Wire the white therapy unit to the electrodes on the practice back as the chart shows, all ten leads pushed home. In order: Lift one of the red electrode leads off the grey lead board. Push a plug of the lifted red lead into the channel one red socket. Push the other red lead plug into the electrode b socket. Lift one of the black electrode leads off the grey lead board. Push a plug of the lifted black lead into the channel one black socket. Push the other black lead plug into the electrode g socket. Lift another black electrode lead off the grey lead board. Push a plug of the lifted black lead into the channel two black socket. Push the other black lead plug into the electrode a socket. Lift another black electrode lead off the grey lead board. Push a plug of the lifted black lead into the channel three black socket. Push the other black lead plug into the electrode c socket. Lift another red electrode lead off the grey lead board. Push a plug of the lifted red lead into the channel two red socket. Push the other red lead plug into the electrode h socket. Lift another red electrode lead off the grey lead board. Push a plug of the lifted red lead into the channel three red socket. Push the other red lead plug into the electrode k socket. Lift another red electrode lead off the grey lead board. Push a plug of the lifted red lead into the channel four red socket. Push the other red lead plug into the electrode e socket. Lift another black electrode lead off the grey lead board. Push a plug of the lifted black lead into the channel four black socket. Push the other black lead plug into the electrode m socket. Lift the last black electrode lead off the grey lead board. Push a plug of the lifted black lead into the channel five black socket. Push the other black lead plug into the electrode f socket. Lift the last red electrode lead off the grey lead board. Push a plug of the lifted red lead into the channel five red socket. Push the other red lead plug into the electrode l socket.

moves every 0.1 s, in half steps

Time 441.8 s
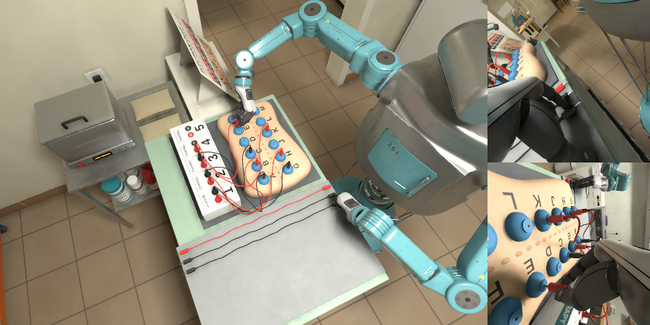C564 R487734408452581466557500418000t516537624i516558626m507546563e554676474 L579757326500600500541500409050t515497624i515408626m507456574e640724261

L512500473
L512498473
L506494485
L500492500
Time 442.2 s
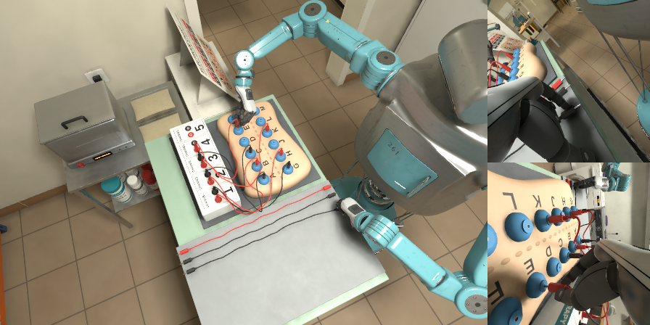C564 R487734408452581467557500418000t516537624i516558626m507546563e554676474 L581756322500600500541500409050t515497624i515408626m507456574e644723258

L498494505
hold
hold
hold
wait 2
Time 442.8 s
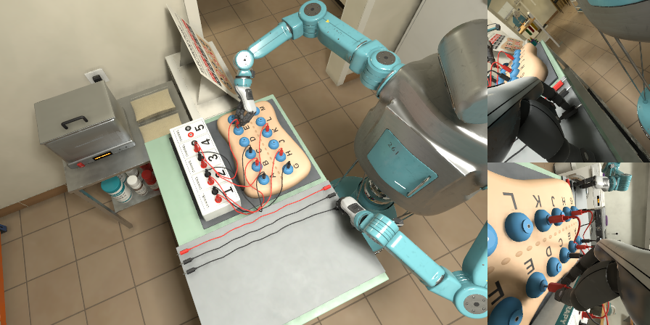C564 R487734408452581467557500418000t516537624i516558626m507546563e554676474 L581756323500600500541500409050t515497624i515408626m507456574e643723258

R498508501498500501500t503525489i505474488 L494500515502508499500t500498498i500503498
R499516503496500499500t503529486i506470484 L492500530502518499500t500493493i500508490
R499522503t504530486i506469484 L492500539500522500500t501488484i501512483
R497522503 L493502536500520500500t501489484i501510484
